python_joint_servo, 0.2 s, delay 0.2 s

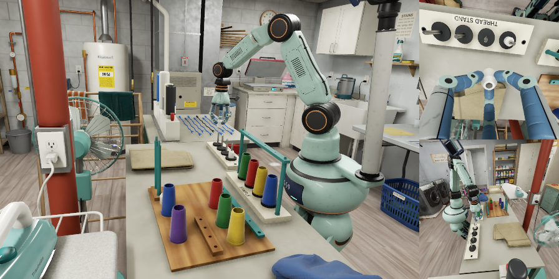R joints 54 19 104 9 53 -127, 272 -375 208, 0 1 -100, 37 93 1, 21, tips 0 -19 146, 16 9 146, -16 9 146. Torso joints 270. Base. Camera 683 919 525, -26 -92 -29, -97 25 5
arm.servo_j([0.939, 0.327, 1.819, 0.149, 0.924, -2.215])
arm.gripper.move(0.021)
arm.move_thumb(0.000, -0.019, 0.146)
arm.move_index(0.016, 0.009, 0.146)
arm.move_middle(-0.016, 0.009, 0.146)
torso.move(0.270)
base.move(0.000, 0.000, 0.000)

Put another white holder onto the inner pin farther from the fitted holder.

arm.servo_j([1.093, 0.469, 1.707, 0.166, 0.910, -2.279])
arm.gripper.move(0.006)
arm.move_thumb(0.000, -0.009, 0.141)
arm.move_index(0.003, 0.002, 0.140)
arm.move_middle(-0.004, 0.003, 0.140)
